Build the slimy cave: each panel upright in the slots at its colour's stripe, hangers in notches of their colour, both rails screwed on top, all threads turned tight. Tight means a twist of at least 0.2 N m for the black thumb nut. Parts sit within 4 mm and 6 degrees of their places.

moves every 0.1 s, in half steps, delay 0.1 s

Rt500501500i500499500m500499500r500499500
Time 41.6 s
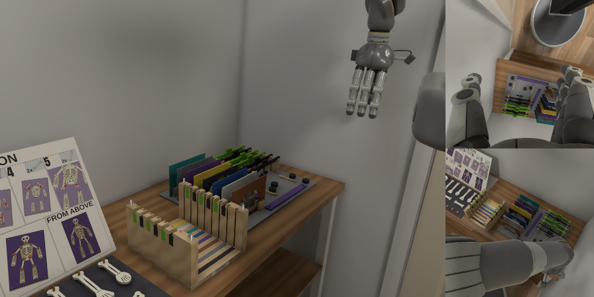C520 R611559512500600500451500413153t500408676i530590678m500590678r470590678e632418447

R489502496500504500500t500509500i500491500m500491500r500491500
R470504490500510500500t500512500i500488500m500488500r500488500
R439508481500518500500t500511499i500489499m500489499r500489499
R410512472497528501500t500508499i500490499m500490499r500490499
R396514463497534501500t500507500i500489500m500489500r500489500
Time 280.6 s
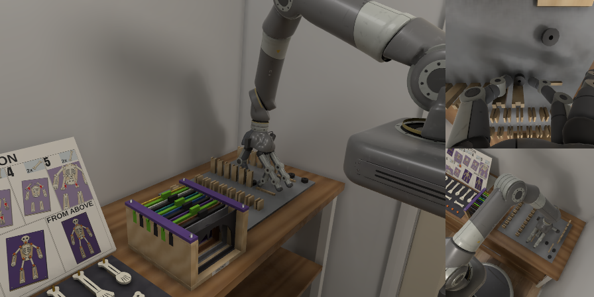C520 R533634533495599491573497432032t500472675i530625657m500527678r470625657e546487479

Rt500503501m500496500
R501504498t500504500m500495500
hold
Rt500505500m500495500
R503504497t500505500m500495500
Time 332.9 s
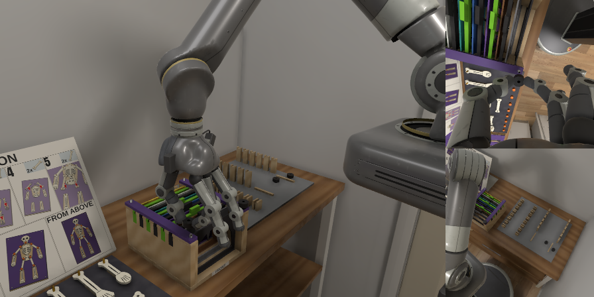C520 R488597406503600499588497452018t500477675i530595676m500517677r470594677e543457446

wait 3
R503510505
R506518508500498500500
R504518506
R503514503
R502512501
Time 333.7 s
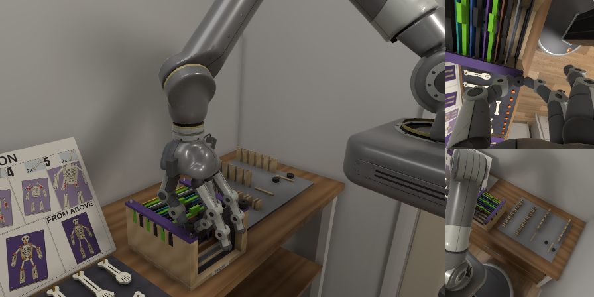C520 R488600407503600499588497453018t500477675i530595676m500517677r470594677e542459447

R502512501
R499510502
R500508500
R500504500499500502500
hold
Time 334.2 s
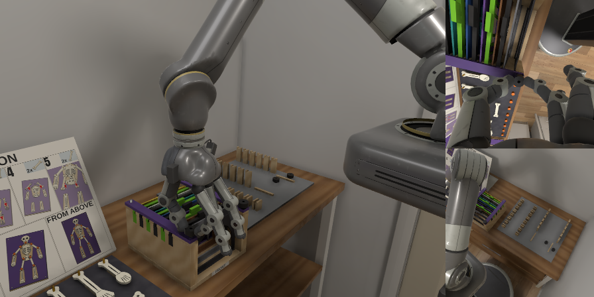C520 R489603407503600499588497453017t500477675i530595676m500518677r470594677e541460447

hold
R499502502500516500500
R501500503500534500500
R501500503500552500500
R499500502498568499500
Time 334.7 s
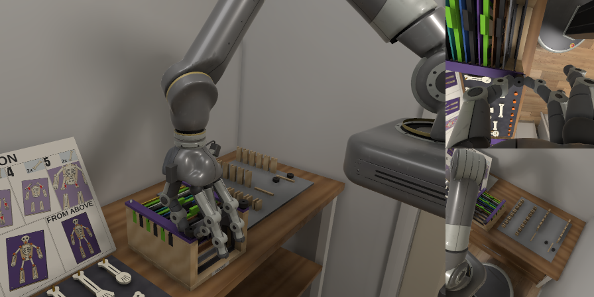C520 R489602407502600498579497439018t500477675i530595676m500518677r470594677e541459445

R500500500500588500500
R500502500500602500500
R500500500500608500500
R499500502500610500500
R499500502500610500500
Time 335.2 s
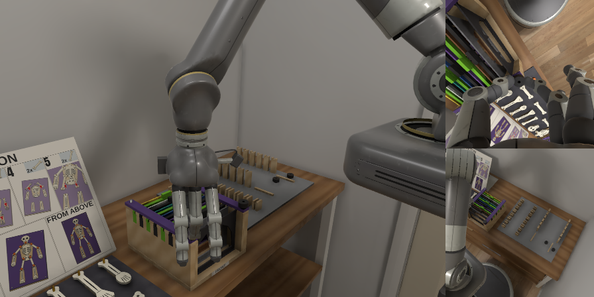C520 R489603407500600497502497400018t500477675i530595676m500518677r470594677e542454436

R499500502500610500500
R497500501500612500500
R497500501500612500500
R497500501500612500500
R497500501500614500500
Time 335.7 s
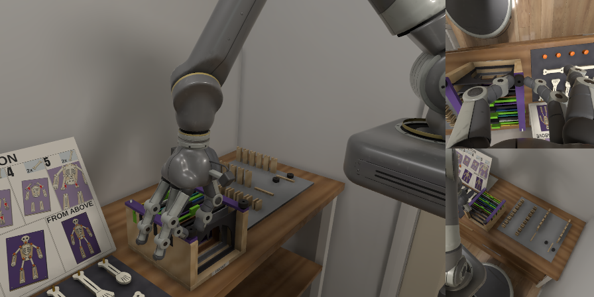C520 R488603407497600499409497459017t500477675i530595676m500518677r470594677e542451423

R499500502500614500500
R499500504500614500500
R499500504500614500500
R499500504500612500500
R499500504502612501500
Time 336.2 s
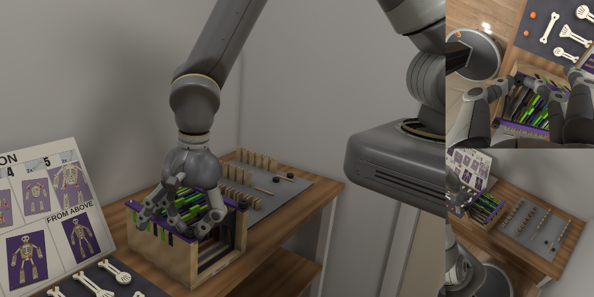C520 R488603407497600501416497553018t500477675i530595676m500517677r470594677e542450409

R499500504502614501500
R501502504500614500500
R501502504500614500500
R501500503500612500500
R501500503500612500500m500475489
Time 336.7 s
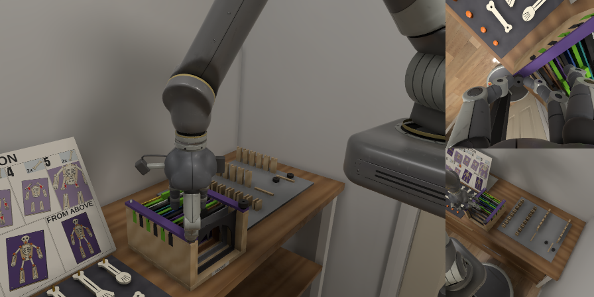C520 R488603407500600503508497600018t500477675i530595676m500517677r470594677e542452396

R501502503500614500500
R501502503501614498500
R501500503501612498500
R501502503500614500500
R502502501500614500500
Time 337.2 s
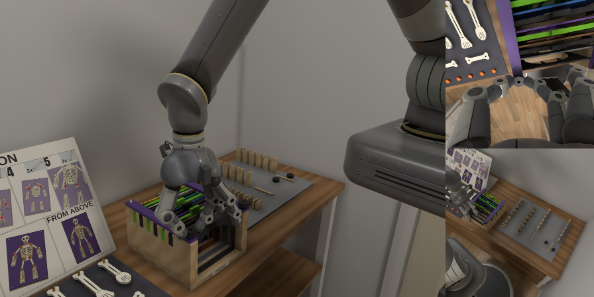C520 R489603407503600500596497529018t500477675i530595676m500518677r470594677e542455384

R502500501501614498500
R502502501501612498500
R502502501500612500500
R502500501500596500500t500516494m500475490e503528446
R502502501501572498500e503540434
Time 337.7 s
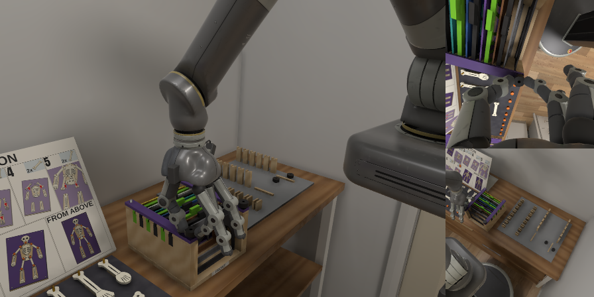C520 R489603407502600497574496433018t500477675i530595676m500518678r470594677e543461371

R500502500500540500500m500476489e504538444
R500502500500514500500t500515494
Rm500477490
hold
Rt500513495m500479491
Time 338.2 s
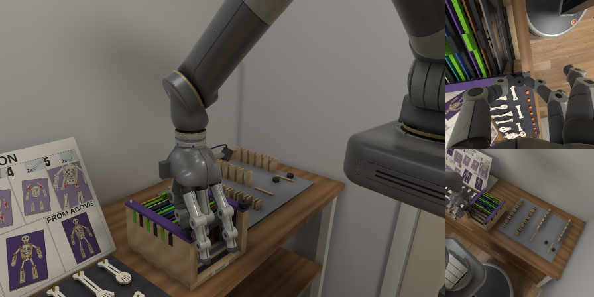C520 R489603407502600497560496420018t500478675i530595676m500518678r470594677e544466364

Rt500506498m500490497
R499502502500496500500t500499500m500500501
R498500499500490500500t500498500m500501500
R500502500500486500500t500497500m500502500
R502502501501470498500t500496500m500503499
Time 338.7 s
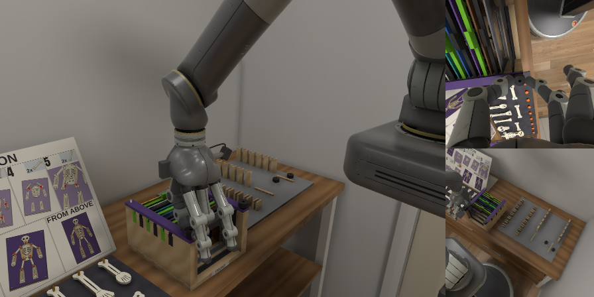C520 R488603407502600497564496423023t500476675i530595676m500521679r470594677e543466364

R502502501501448498500t500495500i500511494m500506499r500511494
R502500501500424500500t500497500i500520489r500517491
R502500501499404502500i500518490m500503500r500517491
R502500501500394500500i500515490r500516489
R500500500500394500500i500512491r500513490
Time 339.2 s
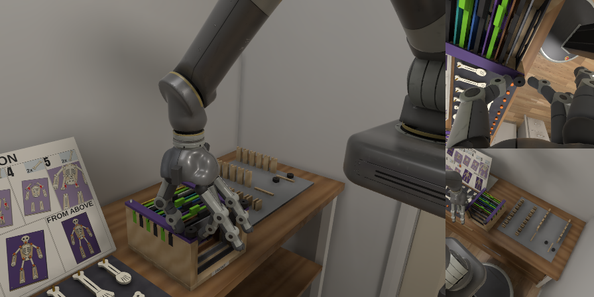C520 R489603407504600499599496488032t500472675i530613666m500527678r470613667e543461373

R498498499500392500500t500499501i500510492r500510492
R499498502500392500500i500507494r500508493
R499498502500394500500i500504497
R502500501499394502500
R502500501499394502500
